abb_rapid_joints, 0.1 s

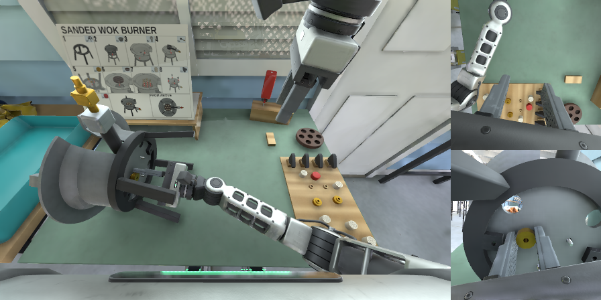R joints 16 3 -62 88 127 -24 -131, 302 234 137, 9 98 19, 91 -16 39, 25. L joints 133 -13 -108 75 135 -86 154, 351 -108 326, 3 14 -99, 98 -22 0, 44. Torso joints 419. Base. Head 0 52. Camera 115 0 497, 62 0 -79, 0 -100 0
T_ROB_R: MoveAbsJ [16.2,3.1,-62.1,88.3,126.6,-24.0,-131.4], vmax, fine, tool0;
T_ROB_R: g_MoveTo 24.7;
T_ROB_L: MoveAbsJ [132.6,-13.0,-108.1,75.4,134.8,-86.2,154.1], vmax, fine, tool0;
T_ROB_L: g_MoveTo 43.9;
Set_torso [418.9];
Set_base [0.0,0.0,0.0];
Set_head [0.0,52.0];

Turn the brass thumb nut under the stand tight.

T_ROB_R: MoveAbsJ [19.2,4.6,-66.0,88.2,135.6,-21.3,-108.7], vmax, fine, tool0;
T_ROB_R: g_MoveTo 0.3;
Set_base [0.0,0.1,0.0];
Set_head [0.1,51.9];
